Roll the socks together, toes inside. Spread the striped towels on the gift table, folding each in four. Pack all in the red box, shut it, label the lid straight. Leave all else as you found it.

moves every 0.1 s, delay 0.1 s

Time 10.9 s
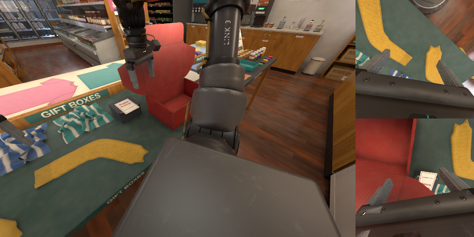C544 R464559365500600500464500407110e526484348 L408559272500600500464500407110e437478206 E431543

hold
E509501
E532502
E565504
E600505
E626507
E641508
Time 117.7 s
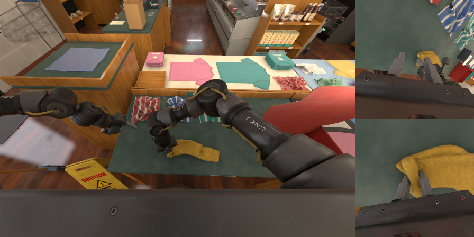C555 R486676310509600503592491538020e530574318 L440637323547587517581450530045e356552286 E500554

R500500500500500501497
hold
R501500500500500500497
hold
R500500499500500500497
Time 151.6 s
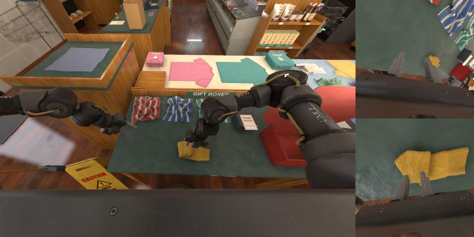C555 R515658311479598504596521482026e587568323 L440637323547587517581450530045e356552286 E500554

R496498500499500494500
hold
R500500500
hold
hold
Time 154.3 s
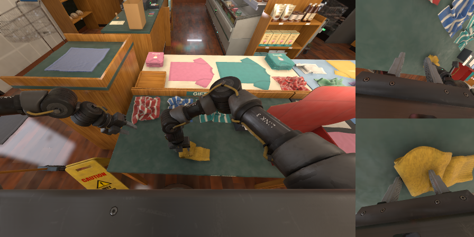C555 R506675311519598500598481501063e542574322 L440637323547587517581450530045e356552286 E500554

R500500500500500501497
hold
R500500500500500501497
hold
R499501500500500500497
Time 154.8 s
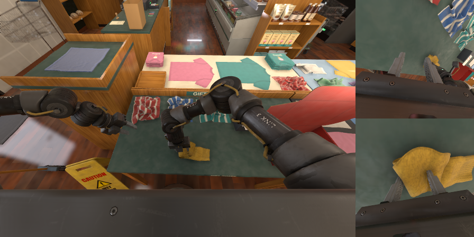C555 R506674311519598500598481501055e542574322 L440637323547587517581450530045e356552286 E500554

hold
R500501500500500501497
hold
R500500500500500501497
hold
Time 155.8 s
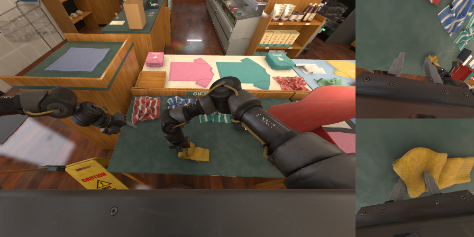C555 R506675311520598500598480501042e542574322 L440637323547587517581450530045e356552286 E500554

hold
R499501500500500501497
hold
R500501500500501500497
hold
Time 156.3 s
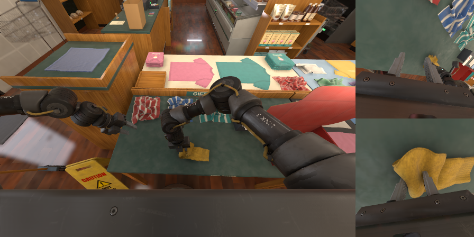C555 R506674311520598500598480501034e542574322 L440637323547587517581450530045e356552286 E500554

R500501500500500501497
Re499496501
R499501500500500501497
hold
R500501499500500500497
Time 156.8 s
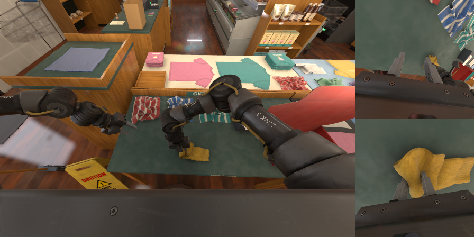C555 R506674311519598500598481501029e541572322 L440637323547587517581450530045e356552286 E500554

hold
R500501500500500501497
hold
R500501500500500501497
R500502499500500500500
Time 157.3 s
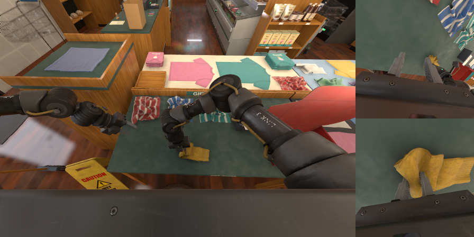C555 R506674311519598500598481501022e541572322 L440637323547587517581450530045e356552286 E500554

R500502499500500500497
hold
R500501500500500501497
hold
R500502500500500500497
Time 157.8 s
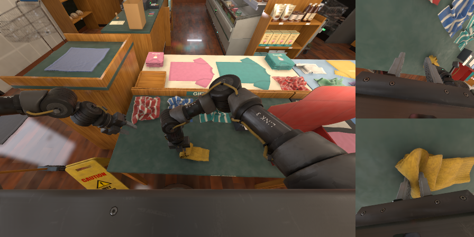C555 R506674311520598500598480501019e541572322 L440637323547587517581450530045e356552286 E500554

R500502499
hold
hold
hold
hold
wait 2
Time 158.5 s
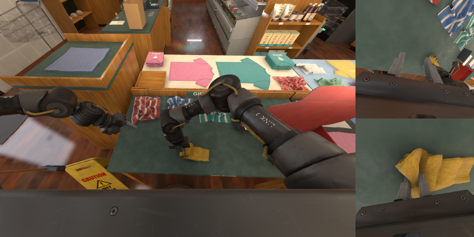C555 R506674311520598500598480501017e541572322 L440637323547587517581450530045e356552286 E500554

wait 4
R500501500500501501500
R501498500500501504500
R501494499500501508500
R503490499500501513497
R504486500500501516500
R506484500500501517500
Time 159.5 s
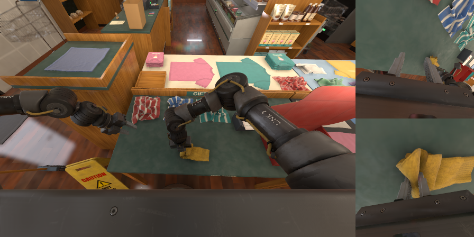C555 R506672310513599500599487500016e549571324 L440637323547587517581450530045e356552286 E500554

R507484499500502517497
R509485498500502517500
R510486498500503517500
R512487498500503517500
R514489498500503517500
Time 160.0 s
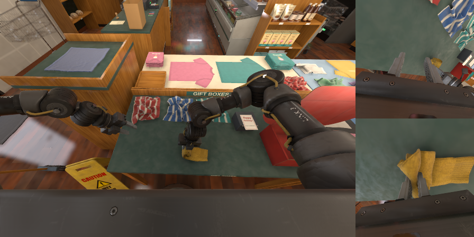C555 R510664310482598501598518497014e576569325 L440637323547587517581450530045e356552286 E500554

R515492497501502517500
R515496497501502517500
R515499496501503517500
R516501496501504517500
R517503495502503517500
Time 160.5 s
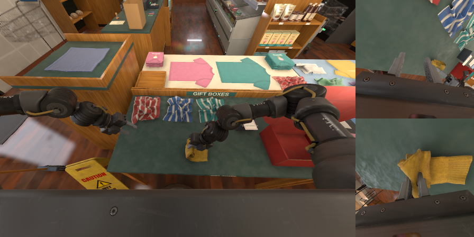C555 R517661309455589504589545493013e606576314 L440637323547587517581450530045e356552286 E500554

R517504495502503517500
R516506495502503516500
R515507496502503515500
R514510497502503515500
R512512497502503514500
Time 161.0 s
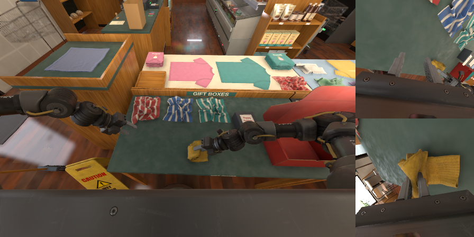C555 R525663307433574509573567491013e628586293 L439637323547587517581450530045e355552286 E500554

R509512497501502511500e512510478
R506509498501502508500e506506487
Re503503493
hold
R500500500
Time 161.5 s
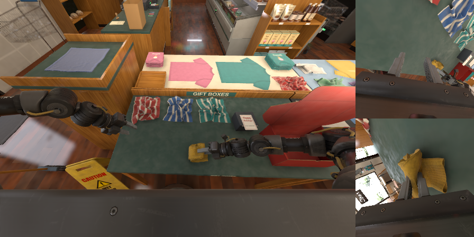C555 R529668305422562513561579490013e634590283 L439637323547587517581450530045e356552286 E500554

hold
R500500500
hold
hold
R499499501
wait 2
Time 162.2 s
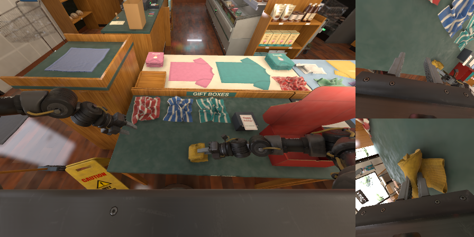C555 R529668306422562513561579490013e634591283 L440637323547587517581450530045e356552286 E500554

hold
R504499499500500499518
R507498498500500498500
R512496498500500495500
R514495498499500493500
R515492498498500490500
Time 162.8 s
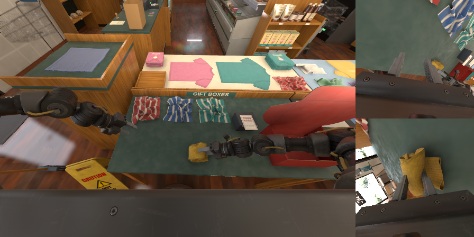C555 R532667305425565513564576490031e635589282 L440637323547587517581450530045e356552286 E500554

R513490497497500489500
R509488498497499488500
R506489499495498487500
R503489500493497487500
R503490502492496487500 L500500500
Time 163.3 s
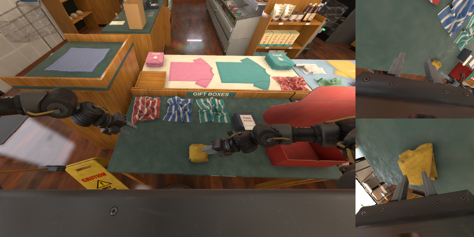C555 R537662304437577509576563487031e636580287 L440637323547587517581450530045e356552286 E500554

R502490505491495486500
R502490507491495486500e471474538
R501490509491495486500e469473537
R501490511491496486500
R499490513491496486500
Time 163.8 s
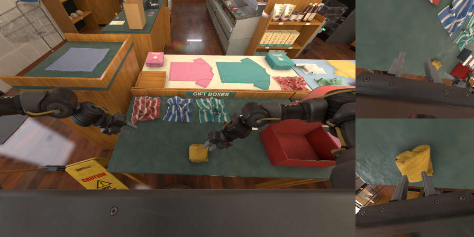C555 R538657307456590494589543485031e625569303 L440637323547587517581450530045e356552286 E500554

R498490515491496487500
R498492513493496489500
R498495510495497492500
R499498505
R500499502499499498500
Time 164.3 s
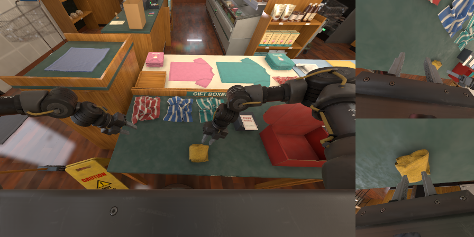C555 R538653313476595479597522487031e609560315 L440637323547587517581450530045e356552286 E500554

hold
hold
hold
R498499505500504500500 L504502506498497500485
R498498511500509500500 L508504512496494501500
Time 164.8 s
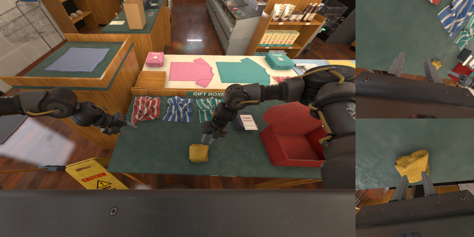C555 R538653314477595479597521487031e607560316 L440637323547587517581450530045e356552286 E500554

R497498518501514499500 L513506519493491502500
R497499522501516499500 L516507524491489503500
R495499524501518498500 L518508526490488503500e531496535
R495498524501519498500 L518509525491487503500e532497533
R494498524501518498500 L517509524491487503500
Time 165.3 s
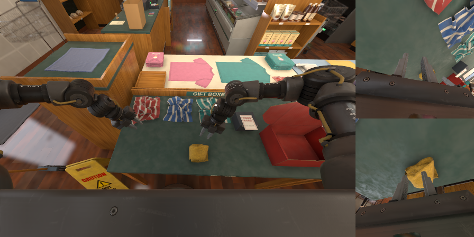C555 R536653323474596486591519463031e607560316 L447641333541590513576459550030e366552298 E500554

R495499523502518499500 L517510522491488503500
R494499524502518499500 L517509523491488503500
R494499524501518499500 L517510522491487503500
R494500525501519498500 L517510522491487503500
R494500524501519498500 L516512521491487503500
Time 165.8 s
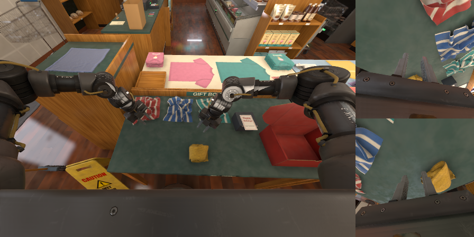C555 R533652335474596496576518437031e604561318 L455646345534594506564472571030e382553311 E500554

R493500523501518498500e487499506 L517511520491488503500
R493500523500518498500e486499506 L517511519492487503500
R493502522499518498500e483500507 L517511519495487504500
R492503522498518497500 L516513519496487505500
R492507522497517497500 L516514518497487505500
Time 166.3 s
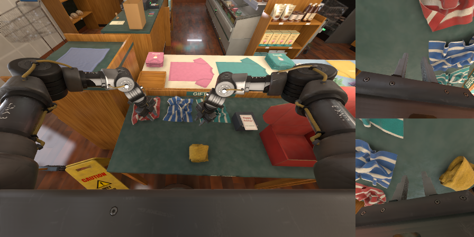C555 R530652347477597503553515416031e597561321 L463651355528596501548485586030e398557320 E500554

R492509522496518497500 L515514518497486505500
R492512521496518497500 L515515518498486505500
R491513521497518497500 L515515517498486506500
R490515522497517497500 L515515516498487506500
R490516522497517497500 L515516516497487506500
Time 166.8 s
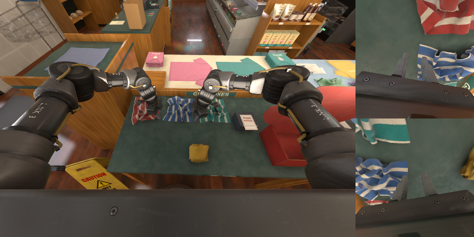C555 R526657356483598503528508404031e585564324 L470658363520598501529493595030e415562325 E500554

R489518522496518496500 L515517515497487505500
R489518521497517496500 L515516514498487505500
R491515516498514497500 L512514511498489504500
R494511511499510498500 L508509507499492503500
R498505506 L504505503
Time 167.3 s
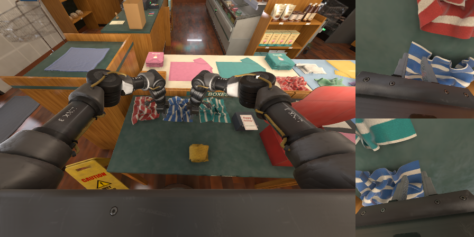C556 R521666367489599501499500400031e566571325 L478666370511599499507500600030e437569325 E500554

R498502502500502500500
hold
hold
hold
R501503500 L500503501500499501500
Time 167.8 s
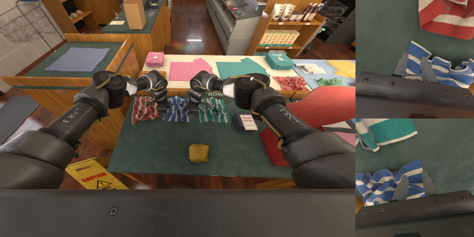C555 R520667368489599501495500400031e562572325 L478667371511599499505500600030e440571325 E500554

R500507500500500499500 L500507501
R500512500 L500512500500500501500
R499514500 L499515501
R500516500500500499500 L499516500500500501500
R499516500500500498500 L500515500500500502500
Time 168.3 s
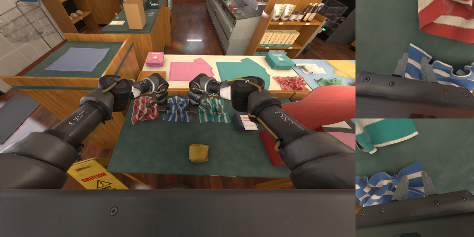C555 R520671368490600500495500400031e560575324 L478672371509600499505500600030e444574324 E500554

R499513500500500498500 L500513500
R500509500500500498500 L501509500
L500504500501500501500
R500501500
R500500500500500500497
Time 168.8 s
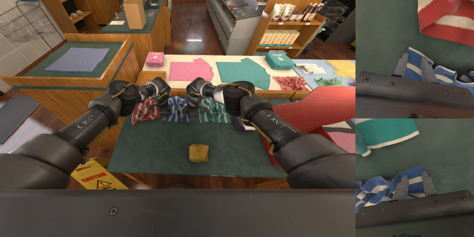C555 R520676369493600500496500400031e554579323 L478676371507600500505500600030e449578322 E500554

R500500500500500500496 L500501500
hold
R500500500
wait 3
R500500500500500500503
R501501500
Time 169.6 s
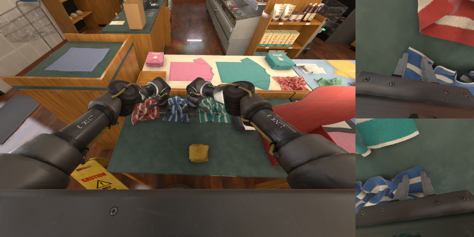C555 R520676369493600500496500400027e554579323 L478676371507600500505500600030e449578322 E500554

hold
hold
R500501500500500500497
hold
hold
hold
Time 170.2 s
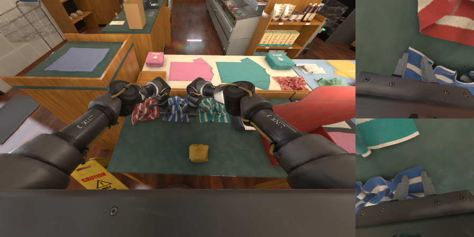C555 R520676369493600500496500400028e554579323 L478676371507600500505500600030e449578322 E500554

hold
R500501500500500500497 L500501500499500500497
hold
R500501500500500500497 L500501500500500500500
L500501500500500500497
R500501500500500500497
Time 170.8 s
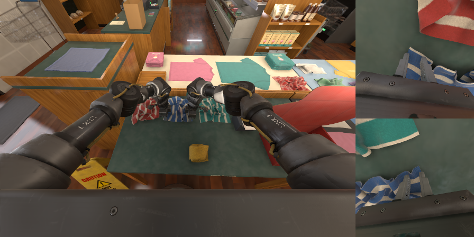C555 R520676369493600500496500400022e554579323 L478676371507600499505500600027e450578322 E500554

L500501500500500500497
R500501500500500500497
L500501500500500500497
R500501500500500500497
L500501501500500500497
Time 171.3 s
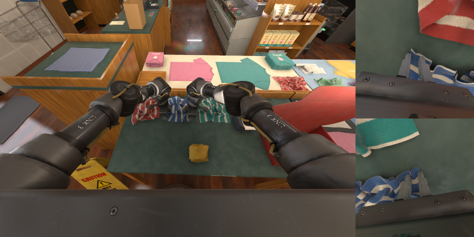C555 R520676369493600501496500400016e554579323 L478676371507600499505500600019e450578322 E500554

R500501500500500500497
L500501500500500500497
R500501500500500500497
L499500500500500500497
R500501500500500501497
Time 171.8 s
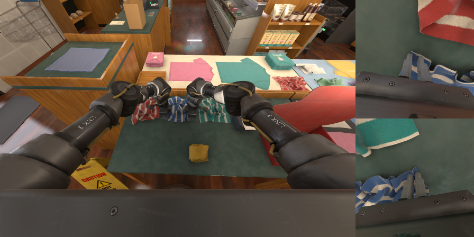C555 R520676369493600501496500400006e554579323 L478676371507600500505500600013e450578322 E500554

L500501501500500500497
hold
L500501500500500500497
hold
R500501500499500500508
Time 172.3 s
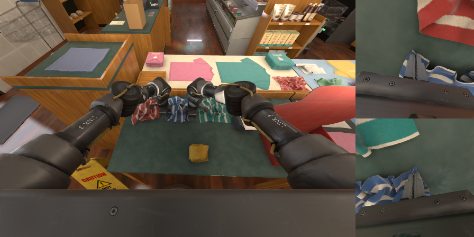C555 R520676369493600501496501400002e555579323 L478676371506600500505500600002e450578322 E500554

hold
hold
L500501500500500500508
hold
hold
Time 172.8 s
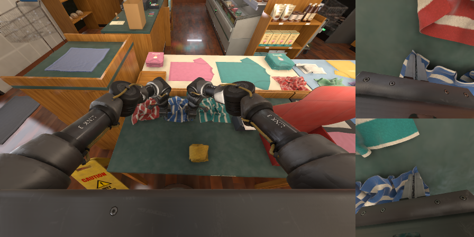C555 R520676369493600500496500400002e554579323 L478676371506600500505500600002e450578322 E500554

hold
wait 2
R501494499501500500504 L498493498501499499504
R502485497502500501500 L497485497502499498500
R503473495504500502500 L495474496503500497500e458474511
R503467493504500502500 L496467493503501497500
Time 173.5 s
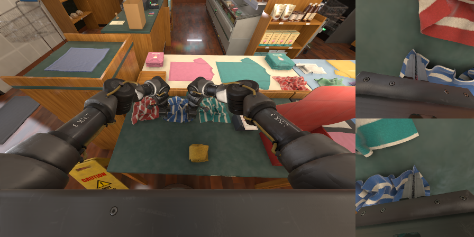C556 R520674368493600502495501400002e558577323 L478674371507600501504498600002e444576323 E500554

R504463493505500503500 L495462492504500497500
R503464492504500503500e531475503 L495463492504500497500
R502463492504500502500e528476501 L494464493504500497500
R501464493503499502500e521478501 L495464493503500498500
R501464493503499501500 L495464493503500498500
